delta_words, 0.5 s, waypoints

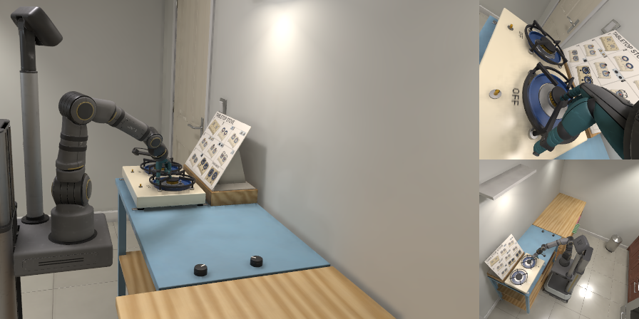R -262 502 1631, 4 100 2, 36 -3 93, 60, tips 13 -11 103, 13 87 105, 5 37 58. Base. Camera 605, 2 24 97, 100 -7 0

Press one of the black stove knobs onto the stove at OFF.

R up 24 near 2 open 1t500500500i500502500m500499504 B500500500
